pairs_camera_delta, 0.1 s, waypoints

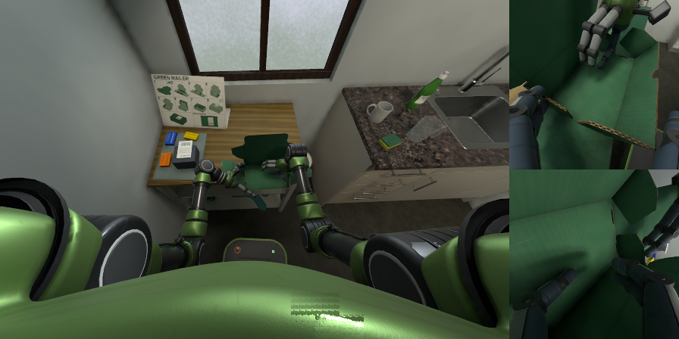R 71 4 930, -71 22 66, -68 -43 -59, 50, tips 0 -34 146, 12 33 147, -12 33 147. L -35 41 887, 70 -7 71, 43 84 -34, 126, tips 0 104 126, 12 -77 145, -12 -73 146. Base. Camera 864, 0 -47 -88

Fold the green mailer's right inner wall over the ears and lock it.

R: position x=+1 y=+6 z=+7 rotation rx=-0.2 ry=-0.1 rz=+0.2 grip=+30 thumb thumb_x=+0 thumb_y=-30 thumb_z=-1 index index_x=+0 index_y=+0 index_z=+0 middle middle_x=+0 middle_y=+0 middle_z=+0 | L: position x=+1 y=+3 z=+7 rotation rx=+1.2 ry=-1.1 rz=+0.6 thumb thumb_x=+0 thumb_y=+0 thumb_z=+1 index index_x=+0 index_y=+4 index_z=+2 middle middle_x=+0 middle_y=+0 middle_z=+0 | base forward=+0 left=+0 turn_left=+0.0
